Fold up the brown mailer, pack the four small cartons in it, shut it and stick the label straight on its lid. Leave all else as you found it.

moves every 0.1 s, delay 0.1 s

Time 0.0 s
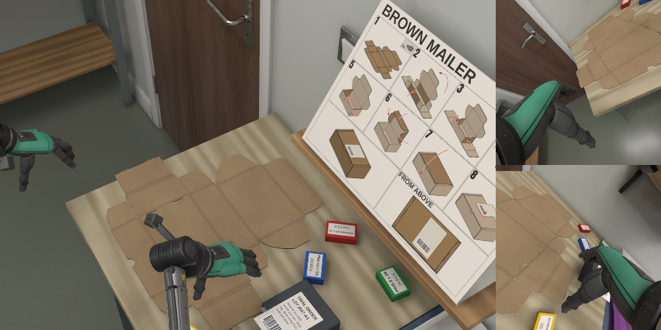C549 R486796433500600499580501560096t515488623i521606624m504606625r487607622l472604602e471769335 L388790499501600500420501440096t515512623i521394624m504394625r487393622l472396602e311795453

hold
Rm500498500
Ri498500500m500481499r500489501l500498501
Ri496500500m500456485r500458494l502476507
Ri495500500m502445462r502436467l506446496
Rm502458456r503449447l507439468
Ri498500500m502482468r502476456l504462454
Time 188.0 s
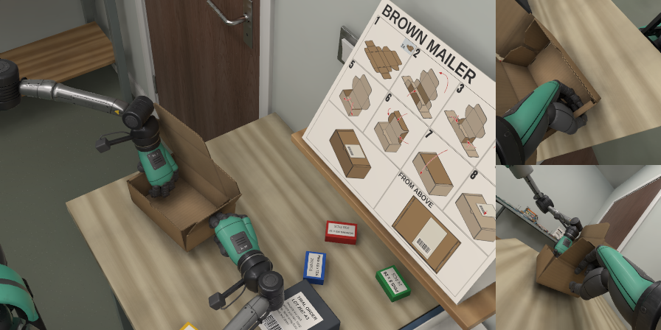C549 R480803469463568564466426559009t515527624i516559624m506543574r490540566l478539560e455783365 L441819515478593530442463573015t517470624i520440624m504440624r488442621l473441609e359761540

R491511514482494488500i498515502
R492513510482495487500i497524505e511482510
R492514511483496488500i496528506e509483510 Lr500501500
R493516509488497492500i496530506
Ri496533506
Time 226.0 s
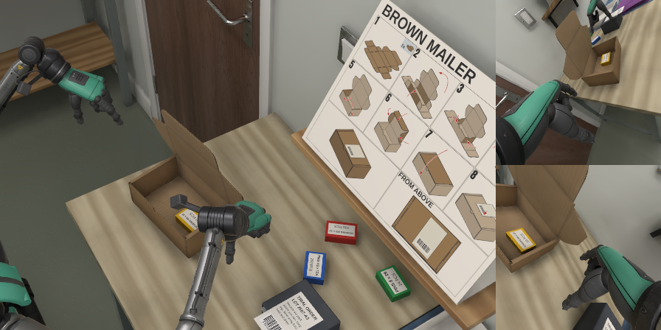C549 R497796458500600500547500588066t515492624i515602625m507544575r490540566l478539559e465755355 L410791543518598496404518522062t515505625i515401625m506456574r490460567l479460560e326800518

B533461532
B537457535
B536458535
B533462532
B526469527
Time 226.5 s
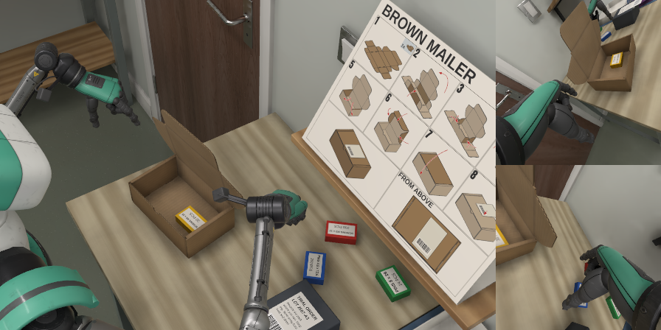C549 R517797466500600500537500593066t515492624i515602625m507544575r490540566l478539559e495755360 L422791541517598498402517512062t515505625i515401625m506456574r490460567l479460560e339800507

B518478518
B508490509
hold
hold
hold
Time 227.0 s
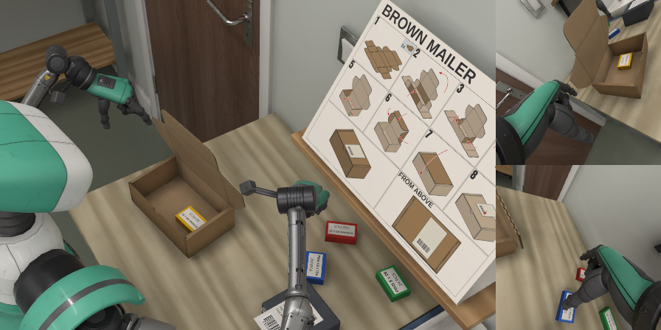C549 R525797472500600500532500595066t515492624i515602625m507544575r490540566l478539559e510755364 L426791541517598499402517506062t515505625i515401625m506456574r490460567l479460560e346800502

hold
hold
hold
hold
hold
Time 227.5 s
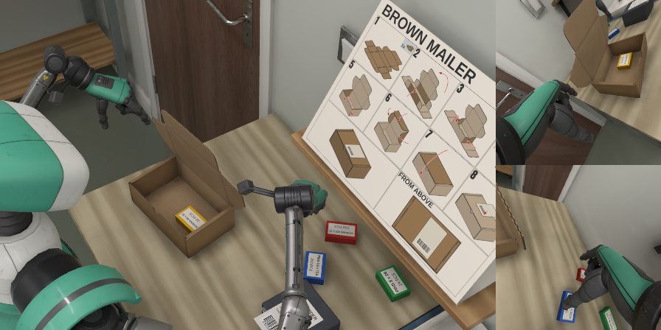C549 R525797472500600500532500595066t515492624i515602625m507544575r490540566l478539559e510755364 L426791541517598499402517506062t515505625i515401625m506456574r490460567l479460560e346800502

hold
hold
R509501501510494498500t500505500i500495500
R517503503520489495500t500510500i500490500
R525503504523488495500i500490500
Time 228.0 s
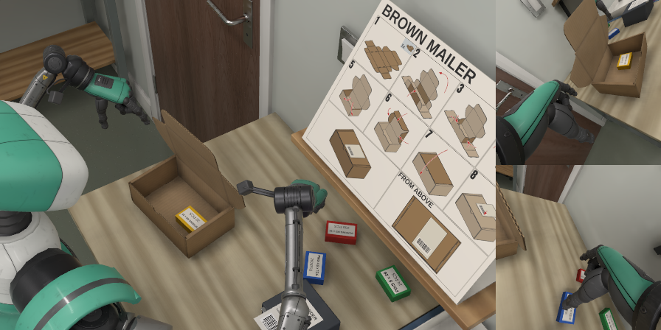C549 R527797473501600508527492596061t515495625i515598626m507544575r490540566l478539559e509757360 L426791541518598499402518506062t515505625i515401625m506456574r490460567l479460560e346800502

R529502507519490496500t500504501i500496501m500500499
R534501510513494497500t500501500i500498500
R536501512508496498500t500501500
R540499514505498498500t500507500i500493500m500500499r500500499l501500499
R540499514503498499500t501512500i501488500m500500497r500500497l501500497
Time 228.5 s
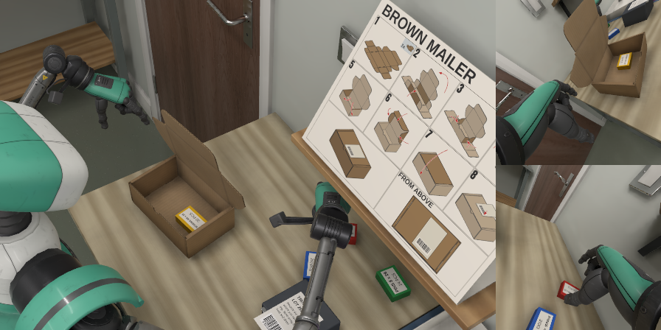C549 R543798478504594533513466593049t515502625i515590625m507544574r490540566l478539559e508762363 L426791541518598499402518506062t515505625i515401625m506456574r490460567l479460560e346800502

R527499509502499499500t500501500i501500500m500500501r500500501l501500500
Ri500504499l500500501
R501500500i500507500r500500502
hold
Ri500501500
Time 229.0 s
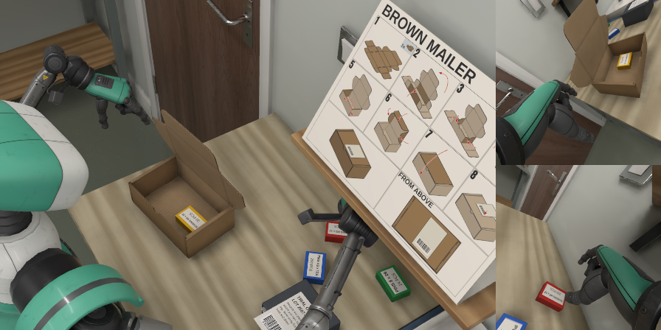C549 R553798481504593536511464593046t515505625i515588625m507544574r490540566l479539559e509763369 L426791541517598499402518506062t515505625i515401625m506456574r490460567l479460560e346800502

R500503500498500500500t500500499i500497500
R500518500490502502500t500503500i500496500
R499534501481504503500t500503500i500495500e504492523
R499543503475503504500t500505500i500495500
R500543504476502503500i500495500
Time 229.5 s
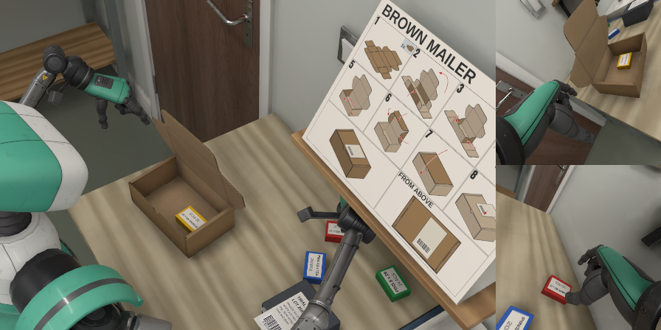C549 R552808481502598519515481597042t515507625i515585625m507544574r490540566l479539559e509761377 L426791540517598499402517506062t515505625i515401625m506456574r490460567l479460560e346800502

R500536503484501502500t500503500i500495500
R500527501t500504500i500495500
R500515499t500504500i500495500
Ri500495500
R500500500t500504500i499495500
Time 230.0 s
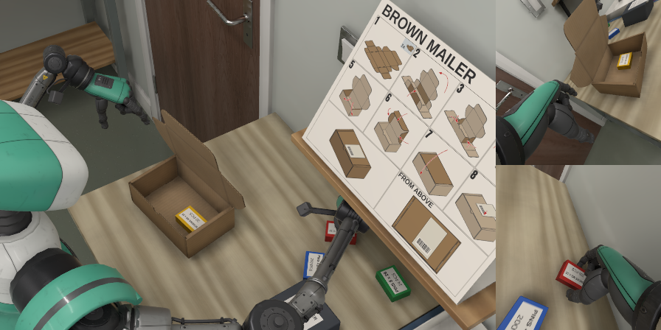C549 R552822481500600500516500599033t515512624i515578626m507544574r490540566l479539559e508763385 L426791541517598499402517506062t515505625i515401625m506456574r490460567l479460560e346800502

Rt500504500i500495500
Rt500504500i500500499
Rt500504500i500501500
Rt500503500i500496500
Rt501508499i501489499m500500498r500501498l500500499
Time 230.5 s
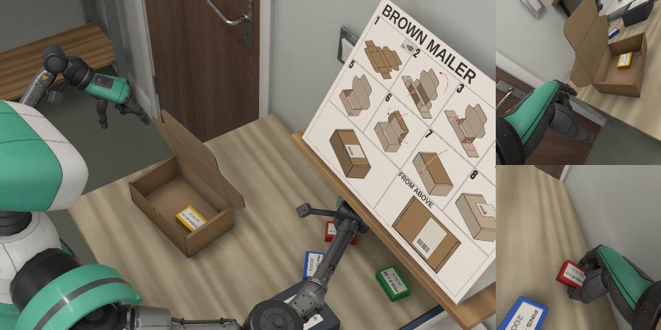C549 R552822481500600500516500599028t515517625i515576625m507544574r490540566l479539559e508763385 L426791541517598499402518506062t515505625i515401625m506456574r490460567l479460560e346800502

Rt501512498i502484497m500500497r500500497l501500497
R500498500t501514498i502485497m500500497r500500497
R500493500t501516497i502484497m500500497r500500497
R500484500502500500500m500500497r500500497l501500498
R499467498510500498500i501485497m500500497r500500497l500500498
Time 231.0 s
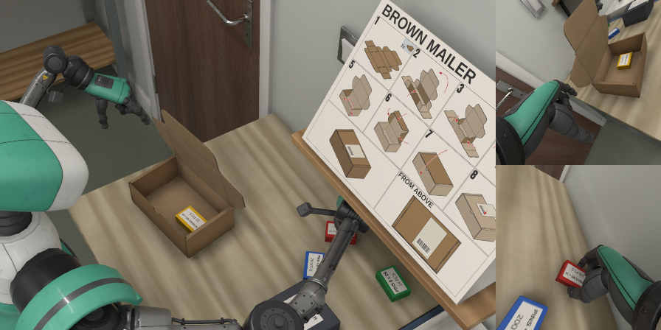C549 R553820481500600501516499599025t515518624i516572626m507544570r490540562l479539556e509763385 L426791541517598499402517506062t515505625i515401625m506456574r490460567l479460560e346800502

R499452496519500497500t501515497m500500497r500500497l500500498e504493462
R499448493524500496500m500500497r500500497l500500498
R499453494524500496500
R499472496516500497500m500500497r500501498l500501498
hold
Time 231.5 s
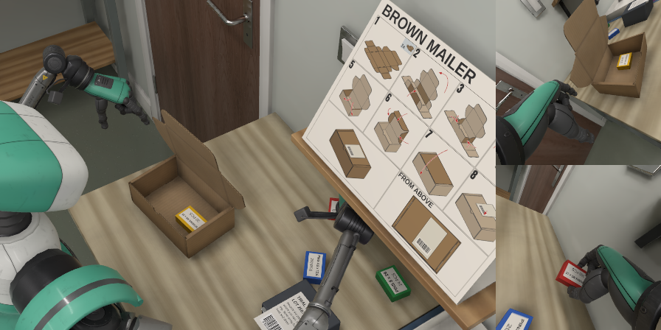C549 R552798480506594534516465592025t515518624i515572626m507544566r490540558l479540553e509762367 L426791540518598499402518506062t515505625i515401625m506456574r490460567l479460560e346800502

R500499501
R500499501m500501498r499501499l500501499
hold
hold
R481499487r500501499l500501499
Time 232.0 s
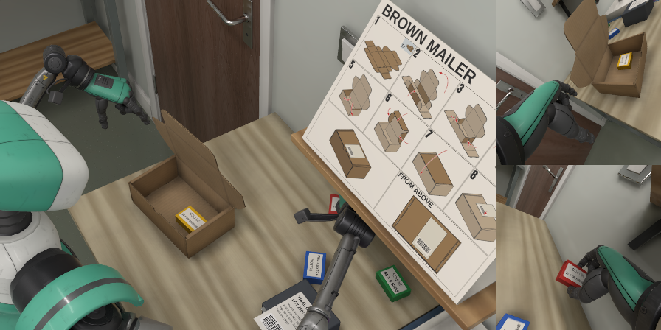C549 R552798481506593535515464592026t515518624i515572626m507545563r490541557l478541552e509762367 L426791541517598499402518506062t515505625i515401625m506456574r490460567l479460560e346800502

R463500476
R452501469499501501500
R450500471498501501500
R450500473496502502500
R449500475493503503500
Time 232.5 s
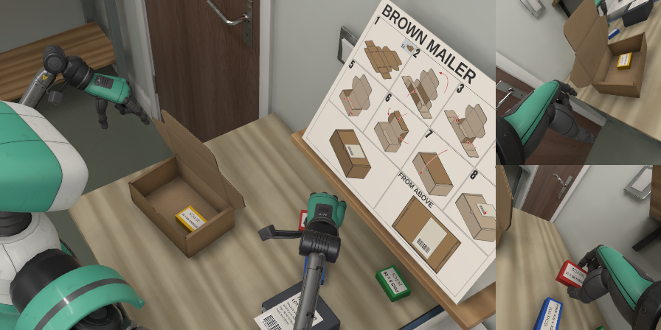C549 R533798469506594534517466592026t515518624i515572626m507545563r490542556l478542551e506759351 L426791540518598499402518506062t515505625i515401625m506456574r490460567l479460560e346800502

R445500476487506505500e494487483
R442499477480510507500e500490497
R443498481476515508500e507496514
R446499486476517508500
R453499495482517506500
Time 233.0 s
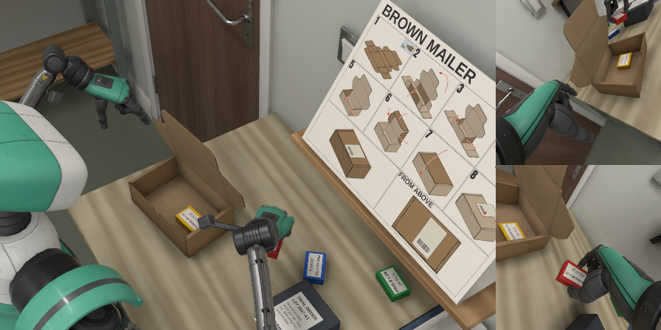C549 R505798456500600505535495593026t515518624i515572626m507545563r490542556l478542551e504754345 L426791540518598499402518506062t515505625i515401625m506456574r490460567l479460560e346800502

R460498505489517503500
R461497519496517501500
R459497530500516499500
R457497539503515497500e504511572
R457497544504515496500e497509578
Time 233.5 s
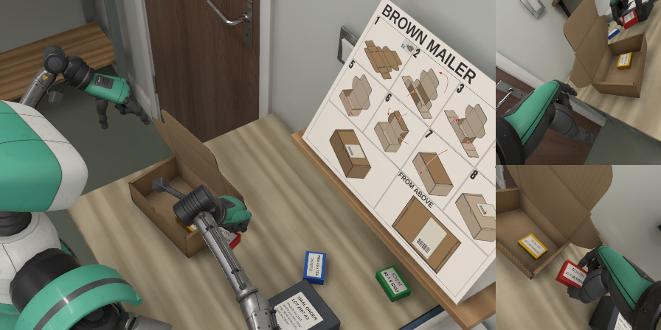C549 R484798464496600494561507579026t515518624i515572626m507545563r490542556l478542551e509759367 L426791540517598499402517506062t515505625i515401625m506456574r490460567l479460560e346800502

R460502548503513497500e489509577
R465508548503510498500e482509569
R477517539502507499500e482510548
R488525527501504499500e486511527
R497531515501502500500e492512509
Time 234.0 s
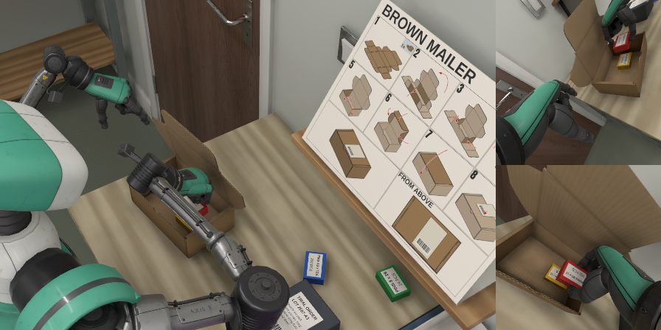C549 R467804487500600499575500566026t515518624i515572626m507545563r490542556l478542551e502765404 L426791541517598499402517506062t515505625i515401625m506456574r490460567l479460560e346800502

R501533506
R502526501t499515497r500501500
R502516500
R500507500
hold
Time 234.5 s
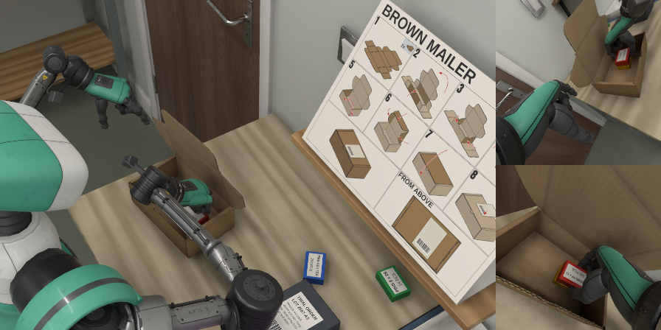C549 R467815489500600500575500566026t514518624i515572626m507545563r490543556l478542551e501770404 L426791541517598499402517506062t515505625i515401625m506456574r490460567l479460560e346800502

Rt502515498
hold
Rt502511499i502488498
Rt500504499i501496499
Rt499500500i500501500
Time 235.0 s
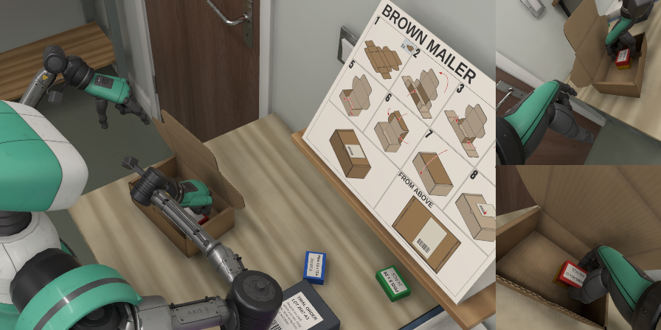C549 R467815489500600500575500566026t514517625i515572626m507545563r490543556l478542551e501770404 L426791541517598499402518506062t515505625i515401625m506456574r490460567l479460560e346800502

Rt499499500i499502500
R500496500t499499500
R500482499t500498500i500502500
R499466497t500495500i500507500m500499502r500499501l500499501
R501460487499498500500t501490500i501512500m500499505r500498504e509482495
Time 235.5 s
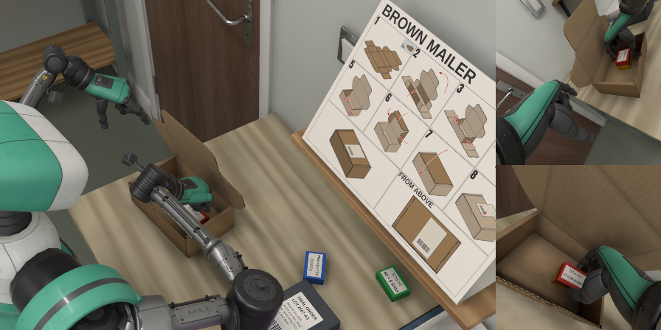C549 R467808488500600500575500566032t514514624i515577626m507545563r490543556l478542551e501768404 L426791541517598499402518506062t515505625i515401625m506456574r490460567l479460560e346800502

R505464476499495501500t501489500i500513500m500498507r500499504l501498505
R518475461498491502500t501493500m500499507r500499507l501499503
R530487452497487502500m500500506l501499506
R540496450495484503500r500499505
R543500455495483503500m500501503r500500502l500499504e507486421
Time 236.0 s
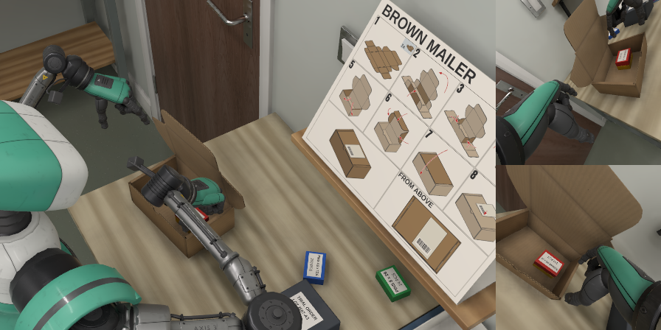C549 R478797469497600496562505578047t515504625i515589626m507543573r490540564l479539557e509761380 L426791541518598499402518506062t515505625i515401625m506456574r490460567l479460560e346800502

R545501460496485503500r500500502l500500502e499483428
R546501464498489502500l500500501
R547501467500497499500
R549500470503505496500
R551500475507513492500
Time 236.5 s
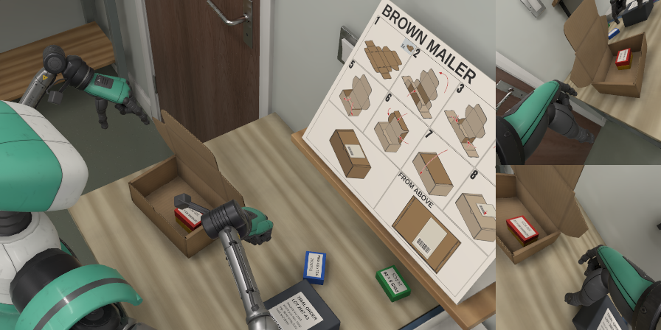C549 R499798452496600493551508586048t515504625i515589626m507544574r490540566l478539559e507755353 L426791541518598499402518506062t515505625i515401625m506456574r490460567l479460560e346800502

R555500479511519489500
R557501483513523486500
R558501486514525485500
R558501491513523487500
R558500494511520489500
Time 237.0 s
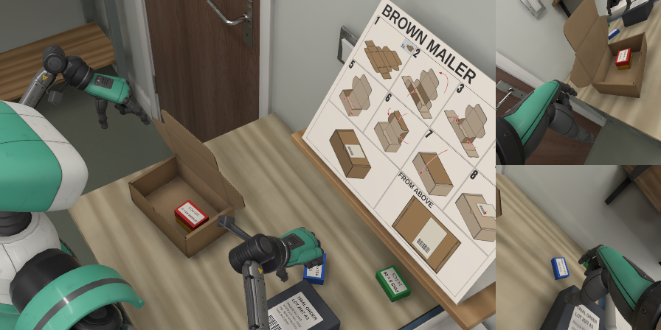C549 R531798443520597512578477558048t515504625i515589626m507544574r490540566l478539559e500753337 L426791541518598499402518506062t515505625i515401625m506456574r490460567l479460560e346800502

R558500498507514492500
R557500501504510495500e507503513
R558500504503507497500
R558498507503505497500
R559499511502503498500
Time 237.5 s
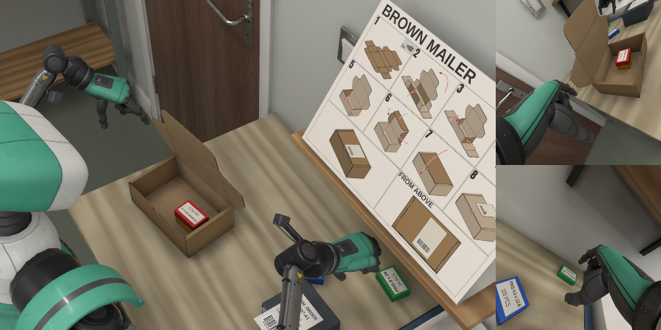C549 R562798444531594515584466542048t515504625i515589626m507544574r490540566l478539559e503755343 L426791541518598499402518506062t515505625i515401625m506456574r490460567l479460560e346800502

R555498513501502499500
R535499510
R513499505500501499500
hold
R499498501
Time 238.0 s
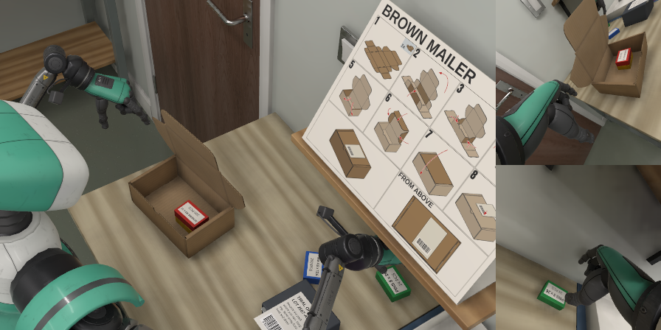C549 R577798447532594515585465540048t515504625i515590626m507544574r490540566l478539559e506757351 L426791541517598499402517506062t515505625i515401625m506456574r490460567l479460560e346800502

R500502501500500501500t500502500i500499500
R502518502496501509500t500504500i500497500
R504535502492503518500
R505544503490503523500t500504500i500497500
R505543503490501522500t500504500i500497500
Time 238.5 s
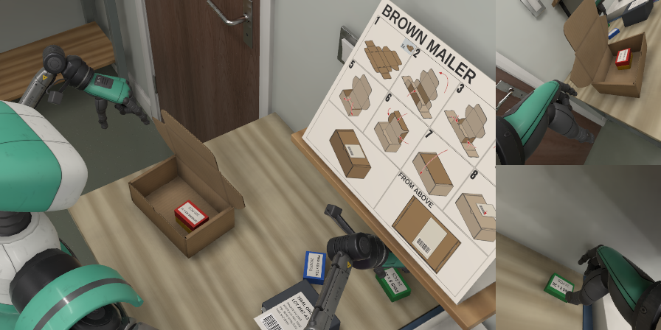C549 R578810447512599506591486539042t515508625i515587626m507544574r490540566l478539559e508760360 L426791541517598499402518506062t515505625i515401625m506456574r490460567l479460560e346800502

R502536502494500514500e503505525
R500527500t500503500i500497500
R500515499t500503500i500497500
Rt500503500i500496500
R500500500500500500500t500503500i500496500
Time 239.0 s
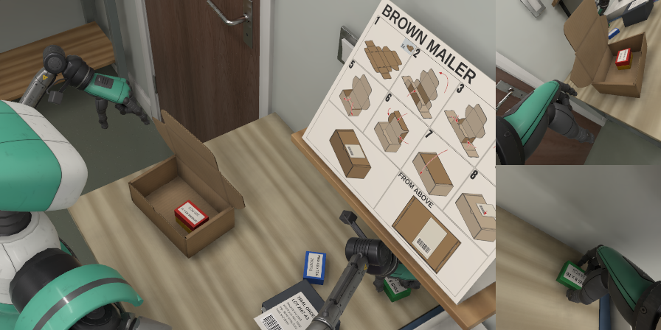C549 R578822447500600500592500539035t515513625i515582626m507544574r490540566l478539559e509762367 L426791540518598499402518506062t515505625i515401625m506456574r490460567l479460560e346800502

Rt500503500i500496500
Rt500503500i500495500
Rt500504500i500494500
Rt500499500i500494500
Ri500493500
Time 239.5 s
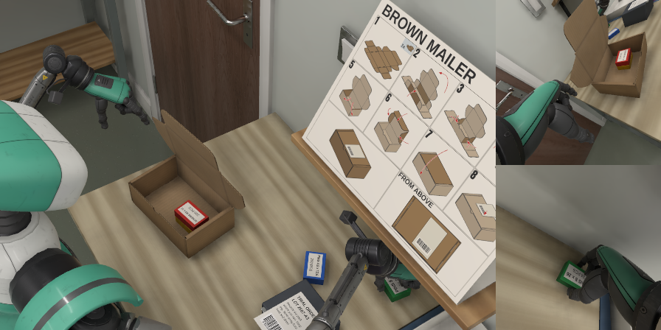C549 R578822447500600500592500540029t515515625i515574626m507544574r490540566l478539559e509762367 L426791541518598499402518506062t515505625i515401625m506456574r490460567l479460560e346800502

Ri500493500
R500499500t501506500i501494499m500500499r500500499
R499493500t501512498i501490497m500500497r500500497l500500498
R499484500500500498500t501518497i502487496l501500497
R498467499504500491500m500500497r500500497
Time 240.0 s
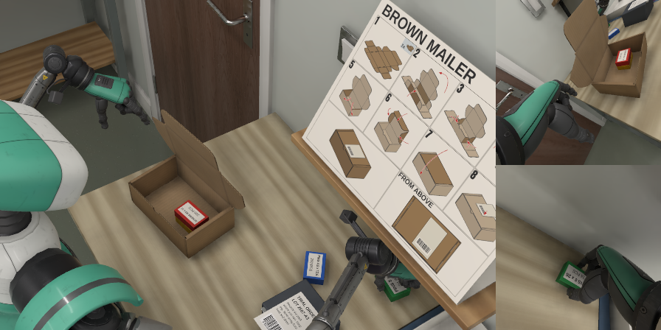C549 R578819448501600500592499540026t515516624i515571625m507544572r490540564l479539558e509761366 L426791541517598499402517506062t515505625i515401625m506456574r490460567l479460560e346800502

R496453498508500482500i502485497m500500497r500500497l501501497
R495448497510500477500m500500497r500500497
R495454497510500478500m500500497r500500497l500500498
R497472498506500486500m500500497r500500497l500500498
R499488500
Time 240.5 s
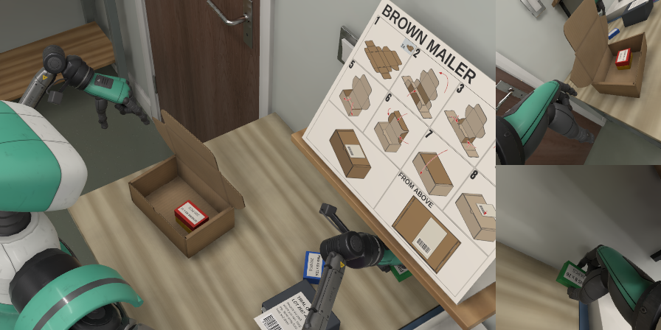C549 R577799447531594513587466537026t515516624i515571626m507544568r490540560l479540554e507758354 L426791540518598499402518506062t515505625i515401625m506456574r490460567l479460560e346800502

R500499501i502485496m500500497r500501497l500501498
R500500500500500500500
Rm500500497l500501498
hold
R496499499m500501498r499501499l500501499
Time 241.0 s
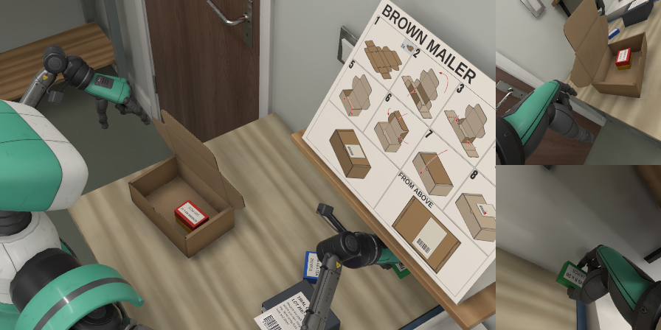C549 R577798447533593514586464537026t515516624i515570625m507544564r490541557l478541552e506758352 L426791541517598499402517506062t515505625i515401625m506456574r490460567l479460560e346800502

R477500495
R457500490500499501500e493492477
R445499489499497501500e491490474
R443499491498496502500e491491477
R443500495498495502500
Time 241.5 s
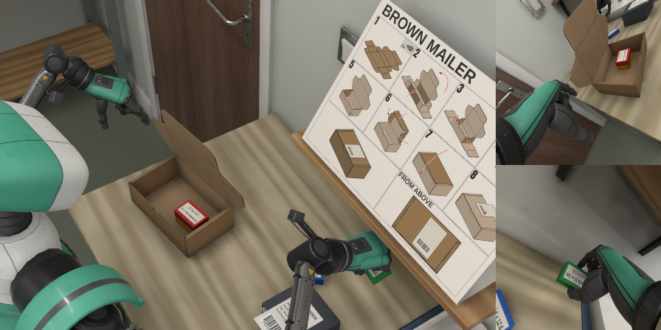C549 R560798444532594514585465539027t515516624i515570625m507545562r490542556l478542551e504756345 L426791541517598499402517506062t515505625i515401625m506456574r490460567l479460560e346800502

R444500498497494503500
R444500500495490505500
R444499503493486508500
R443498506490481511500
R442498508488477513500
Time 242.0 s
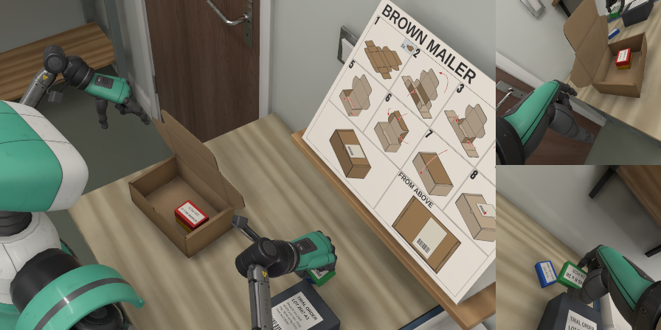C549 R531798443522597511579476556027t515516624i515570625m507545562r490542556l478542551e501753338 L426791541517598499402517506062t515505625i515401625m506456574r490460567l479460560e346800502

R442498512487475514500t502516498r500501499
R444498516487475514500
R446498521489478513500e515503531
R450499524491483510500
R454498528495491506500
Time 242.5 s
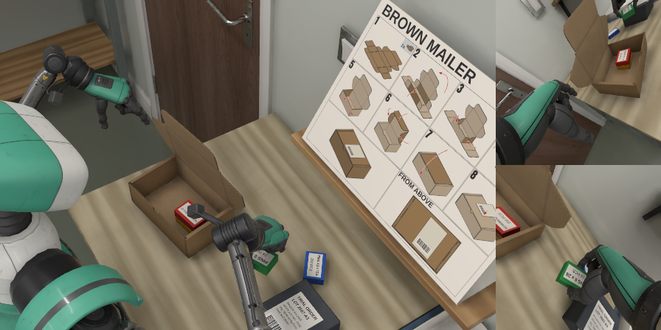C549 R502798450498600495553505584027t515516624i515570625m507545562r490543556l478542551e505753346 L426791541517598499402517506062t515505625i515401625m506456574r490460567l479460560e346800502

R457498532
R459498535500503501500
R459498538501507499500
R459497540502509498500
R459497541503510498500e493507568
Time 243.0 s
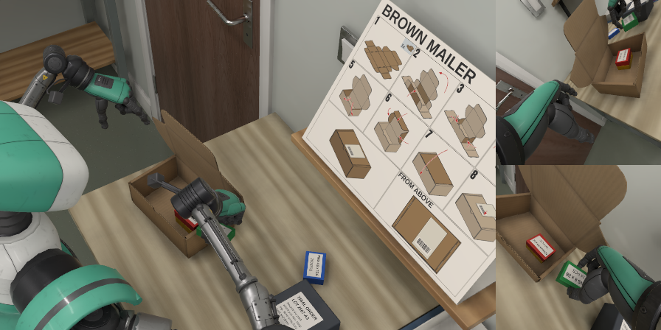C549 R481798468496600492554509584027t515516624i515570625m507545562r490543556l478542551e510759372 L426791541517598499402517506062t515505625i515401625m506456574r490460567l479460560e346800502

R459497542503511498500e487503568
R460498543503512498500e481502567
R462499544503511498500e475502564
R465502545503510498500e471502558
R471510545503508499500e469503549
